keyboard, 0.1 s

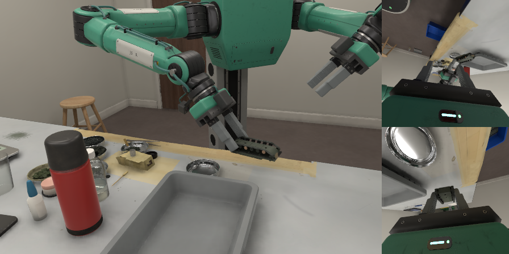R 91 285 586, 53 77 -36, 57 -1 82, 45. L 289 184 650, -69 72 8, -11 0 -99, 64. Camera 1122, -2 38 92, 100 6 0

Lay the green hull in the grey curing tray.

R> a5 s10 e4 x6
